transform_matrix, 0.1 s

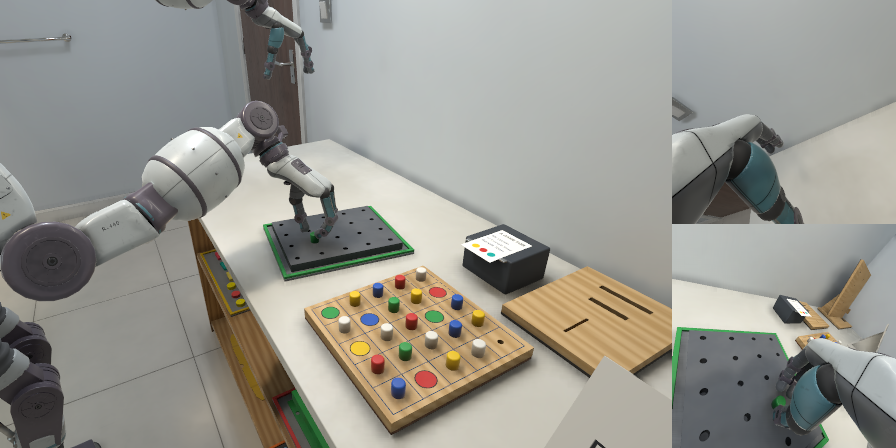R 661 -385 63, 0 1 -100, 41 -91 -1, 22, tips 21 37 154, 34 79 155, 9 79 155. L 879 -3 341, 0 0 -100, -100 0 0, 119, tips 22 14 152, 30 -130 154, 6 -130 154. Camera 174 -1078 512, 55 69 -47, 77 -64 -3
right matrix: 0.912 0.410 0.002 0.661 0.410 -0.912 0.010 -0.385 0.006 -0.008 -1.000 0.063; gripper: 0.022; thumb: 0.021 0.037 0.154; index: 0.034 0.079 0.155; middle: 0.009 0.079 0.155
left matrix: 0.000 -1.000 0.000 0.879 -1.000 0.000 0.000 -0.003 0.000 0.000 -1.000 0.341; gripper: 0.119; thumb: 0.022 0.014 0.152; index: 0.030 -0.130 0.154; middle: 0.006 -0.130 0.154

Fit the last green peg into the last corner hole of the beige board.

right matrix: 0.912 0.410 0.003 0.661 0.410 -0.912 0.009 -0.385 0.007 -0.007 -1.000 0.048
left matrix: 0.000 -1.000 -0.001 0.879 -1.000 0.000 0.000 -0.003 0.000 0.001 -1.000 0.341
